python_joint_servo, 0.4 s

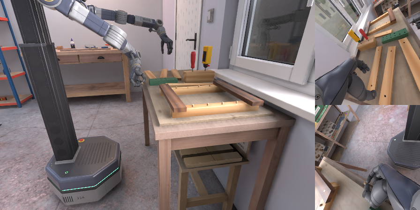R joints -10 55 -95 49 45 -107 -98, 460 -113 795, 60 -67 -43, -76 -30 -58, 0, tips 18 37 106, 19 54 108, 6 45 65, -10 42 57, -22 42 52. L joints 25 83 -103 14 138 -71 -81, 682 289 937, -1 0 -100, -50 86 0, 61, tips 15 -9 125, 23 -84 126, 6 -84 125, -10 -40 66, -22 -39 59. Torso joints 613. Base. Camera 405 -1094 1065, 13 91 -39, 99 -15 -2
right.servo_j([-0.167, 0.961, -1.656, 0.855, 0.792, -1.859, -1.710])
right.gripper.move(0.000)
right.move_thumb(0.018, 0.037, 0.106)
right.move_index(0.019, 0.054, 0.108)
right.move_middle(0.006, 0.045, 0.065)
right.move_ring(-0.010, 0.042, 0.057)
right.move_little(-0.022, 0.042, 0.052)
left.servo_j([0.438, 1.451, -1.800, 0.241, 2.412, -1.240, -1.410])
left.gripper.move(0.061)
left.move_thumb(0.015, -0.009, 0.125)
left.move_index(0.023, -0.084, 0.126)
left.move_middle(0.006, -0.084, 0.125)
left.move_ring(-0.010, -0.040, 0.066)
left.move_little(-0.022, -0.039, 0.059)
torso.move(0.613)
base.move(0.000, 0.000, 0.000)

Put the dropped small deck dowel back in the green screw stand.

right.servo_j([-0.321, 0.987, -1.748, 0.753, 0.733, -1.904, -1.855])
right.move_thumb(0.018, 0.041, 0.104)
right.move_index(0.019, 0.051, 0.106)
right.move_little(-0.021, 0.041, 0.052)
left.servo_j([0.438, 1.451, -1.800, 0.242, 2.412, -1.240, -1.409])
left.move_index(0.023, -0.085, 0.126)
left.move_middle(0.006, -0.085, 0.125)
